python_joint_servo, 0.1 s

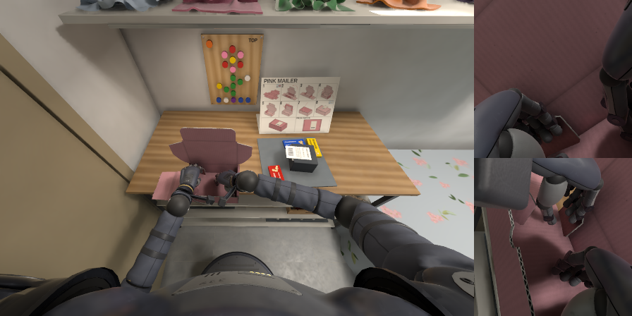R joints 39 21 -76 100 24 -57 32, 442 52 797, 1 1 -100, 69 72 2, 82, tips 15 -1 125, 21 96 125, 3 96 126, -12 96 122, -28 97 106. L joints -12 12 -15 112 -20 -34 31, 500 173 822, 50 -1 -87, -87 3 -50, 21, tips 15 -29 124, 21 -65 126, 4 -64 125, -12 -65 122, -27 -67 110. Torso joints 746. Base. Head 0 53. Camera 123 0 1450, 61 0 -79, 0 -100 0
right.servo_j([0.676, 0.371, -1.325, 1.740, 0.411, -0.988, 0.552])
right.gripper.move(0.082)
right.move_thumb(0.015, -0.001, 0.125)
right.move_index(0.021, 0.096, 0.125)
right.move_middle(0.003, 0.096, 0.126)
right.move_ring(-0.012, 0.096, 0.122)
right.move_little(-0.028, 0.097, 0.106)
left.servo_j([-0.216, 0.215, -0.266, 1.946, -0.350, -0.587, 0.535])
left.gripper.move(0.021)
left.move_thumb(0.015, -0.029, 0.124)
left.move_index(0.021, -0.065, 0.126)
left.move_middle(0.004, -0.064, 0.125)
left.move_ring(-0.012, -0.065, 0.122)
left.move_little(-0.027, -0.067, 0.110)
torso.move(0.746)
base.move(0.000, 0.000, 0.000)
head.move(0.000, 0.919)

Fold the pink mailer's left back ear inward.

right.servo_j([0.668, 0.372, -1.327, 1.730, 0.405, -0.977, 0.553])
right.gripper.move(0.080)
right.move_thumb(0.017, 0.001, 0.125)
right.move_middle(0.004, 0.096, 0.126)
right.move_ring(-0.012, 0.095, 0.122)
left.servo_j([-0.213, 0.216, -0.266, 1.944, -0.346, -0.588, 0.534])
left.move_middle(0.004, -0.065, 0.125)
